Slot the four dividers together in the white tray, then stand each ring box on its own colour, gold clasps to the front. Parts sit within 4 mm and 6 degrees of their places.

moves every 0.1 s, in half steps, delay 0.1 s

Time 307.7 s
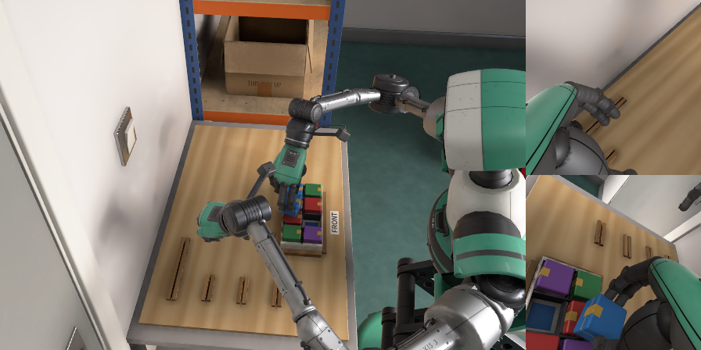C544 R523729463499600501468500405040t515518624i524573625m507573625r490543556l478542551e588702539 L484710423523593528588493452060t515491624i524416626m506416626r490460566l479461559e539682327

R559510485499462498500
R529506494499482498500
hold
R502498499499498498500
hold
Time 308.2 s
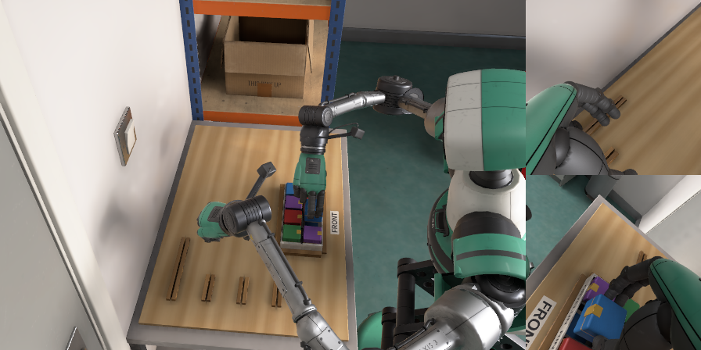C544 R534731461499600500492500400040t515518624i524573625m507573625r490543556l478542550e591704540 L484711423523593528588493452060t515491624i524416626m506416626r490460566l479461559e539682327

hold
R499506498500502500500
R501512497501502502500
R502518499
R500520500
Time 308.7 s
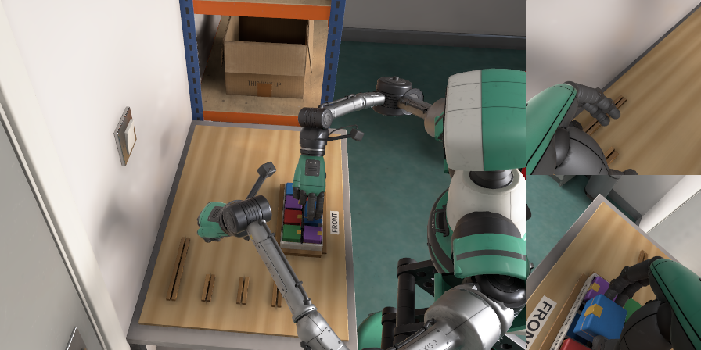C544 R534732460499600500492500400040t515518624i524573625m507573625r490543556l478542550e591705540 L484710423523593528588493452060t515491624i524416626m506416626r490460566l479461559e539682327

R500522500
R500522500
R500520500
R500516500
hold
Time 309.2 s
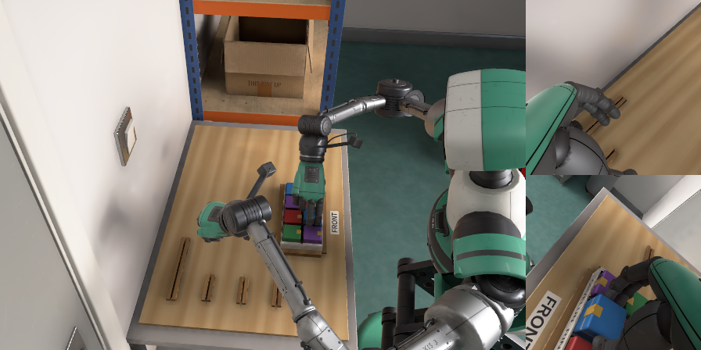C544 R534738460499600500492500400040t515518624i524573625m507573625r490543556l478542550e592707540 L484710423523593528588493452060t515491624i524416626m506416626r490460566l479461559e539682327

hold
hold
Rt501506499i500497500m500497499
Rt501500500i500499500m500499500
Rt500499500i500501500m500501500
Rt500499500i500502500m500502500
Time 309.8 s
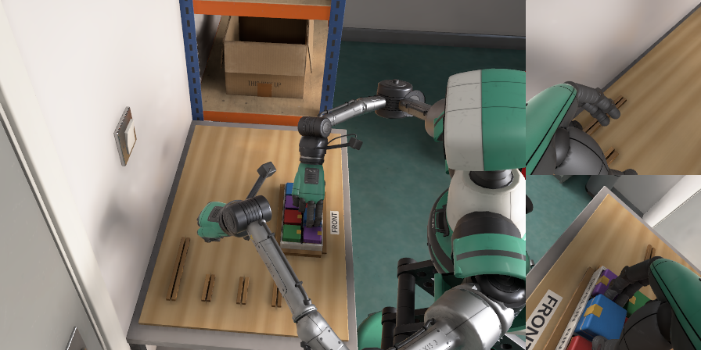C544 R534738460499600500491500400041t515517624i524573625m507573625r490543556l478542550e592707540 L484710423523593528588493452060t515491624i524416626m506416626r490460566l479461559e539682327

Rt499498500i500503500m500503500
Rt500497500i500503500m500503500
Rt500492500i500508500m500509500r500499504l500499503
Rt500494500i500508500
Rr500498507l501498506
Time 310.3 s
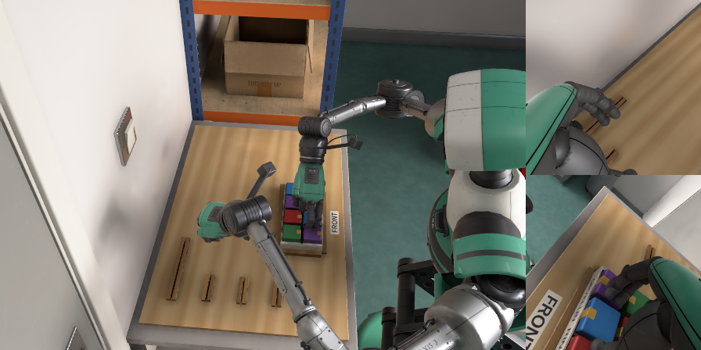C544 R534738460499600500491500400050t515513624i524578625m507578626r490543557l478542551e592707540 L484710423523593528588493452060t515491624i524416626m506416626r490460566l479461559e539682327

Rr500500504l500499503
Rr500501503
Rr500500502l500500502
hold
hold
Rr500499501l501500502
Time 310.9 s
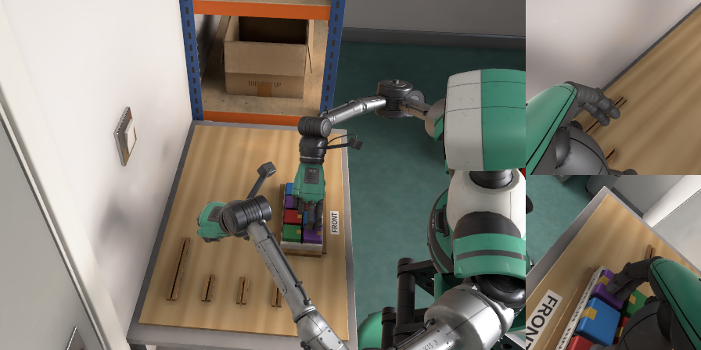C544 R534738460499600500491500400060t515509624i524584625m507584626r490541564l478540558e592707540 L484710423523593528588493452060t515491624i524416626m506416626r490460566l479461559e539682327

Rr500499501
R500498500r500499501
Rr500500501
R500490500r500500501
R502478499
R502462499
R502446499l500499500e489476502
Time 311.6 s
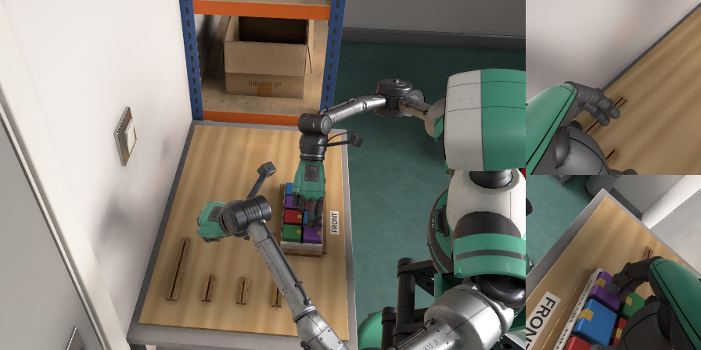C544 R534735460499600500491500400060t515509624i524584625m507584626r490540566l479540559e592706540 L484710423523593528588493452060t515491624i524416626m506416626r490460566l479461559e539682327

R499446503
R498456508500502500500
R493470530500508500500
R483474569500518500500
R476478599500524500500
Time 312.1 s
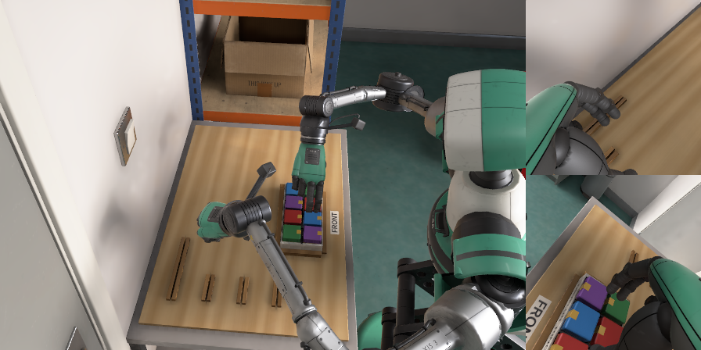C544 R532724464499600500488500401060t515509624i524584625m507584626r490540566l479539559e591702541 L484711423523593528588493452060t515491624i524416626m506416626r490460566l479461559e539682327

R472480616499528498500
R472484618499528498500
R472486616499528498500
R478488598502524499500e531482512
R483492569502516499500e519484507
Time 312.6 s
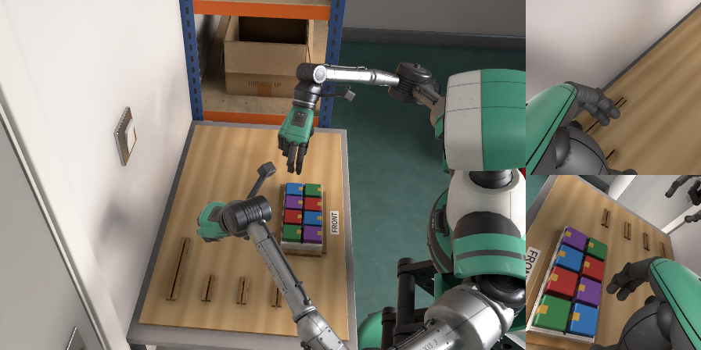C544 R525720493500600499464499407060t515509624i524584625m507584626r490540566l479539559e603698547 L484710423523593528588493452060t515491624i524416626m506416626r490460566l479461559e539682327

R490494537503508501500
R497498514502504499500
hold
hold
hold
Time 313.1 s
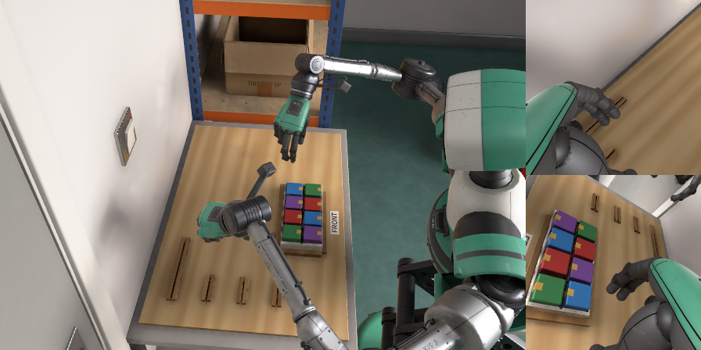C544 R523719500500600500458500409060t515509624i524584625m507584626r490540566l479539559e605696548 L484711423523593528588493452060t515491624i524416626m506416626r490460566l479461559e539682327

hold
hold
hold
hold
hold
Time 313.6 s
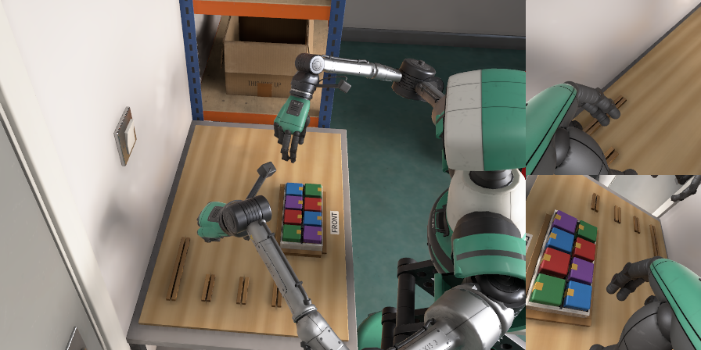C544 R523719500500600500458500409060t515509624i524584625m507584626r490540566l479539559e605696548 L484710423523593528588493452060t515491624i524416626m506416626r490460566l479461559e539682328

hold
hold
hold
hold
hold
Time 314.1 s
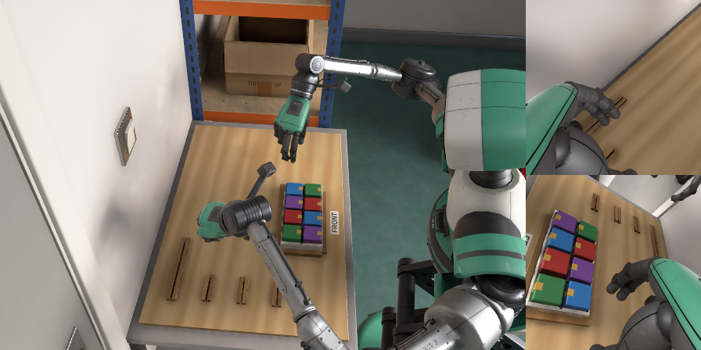C544 R523719500500600500458500409060t515509624i524584625m507584626r490540566l479539559e605696548 L484710423523593528588493452060t515491624i524416626m506416626r490460566l479461559e539682328

done
